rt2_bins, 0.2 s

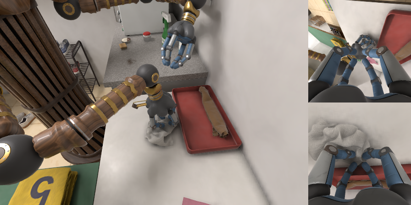R 729 -50 840, 25 7 -97, 43 89 17, 34, tips 0 -30 172, 24 0 170, 0 23 170, -24 0 170. L 697 113 1059, -20 -64 -74, 22 71 -67, 31, tips 0 25 179, 26 0 179, 0 -25 179, -25 0 179. Base. Camera 834 -444 1419, -26 62 -74, 94 33 -5

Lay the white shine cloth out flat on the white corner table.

0 127 126 127 128 127 128 205 128 126 130 133 128 131 128 132 131 124 128 131 128 128 128 128 128 128 214 128 128 128 128 128 128 128 128 128 128 128 128 128 128 128
